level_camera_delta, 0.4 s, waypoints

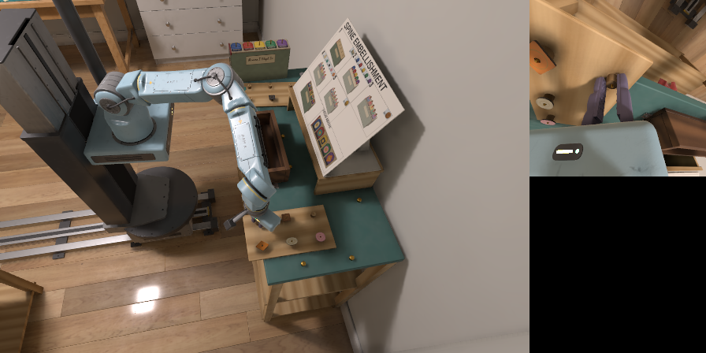R 3 844 399, 0 100 0, -76 0 65, 17. Base. Camera 1670, 3 83 55, 100 -4 0

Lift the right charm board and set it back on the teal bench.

R501500500500500500512 B500500500
